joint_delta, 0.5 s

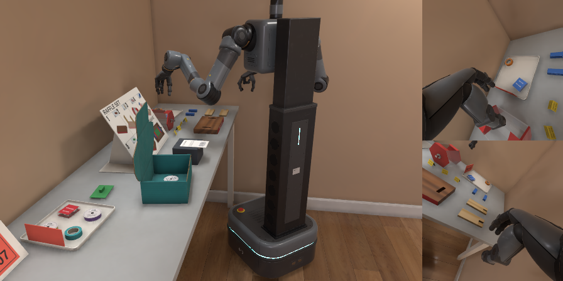R joints -10 25 -35 139 14 -78 4, 390 -77 152, 0 1 -100, 77 64 0, 50, tips 17 14 124, 27 80 125, 6 80 124, -13 40 67. L joints -14 34 13 126 25 -82 17, 446 443 186, -6 5 -100, -97 -22 5, 70, tips 16 -3 123, 28 -90 125, 6 -90 125, -13 -41 67. Torso joints 730. Base. Camera -1315 1121 622, 82 -45 -36, -49 -87 -2

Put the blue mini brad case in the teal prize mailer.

R499500500501500500500501t500500500i500500500m500500500r500499500 L615461349311360624555495t500498500i500503500m500502500r500500500 B500500500
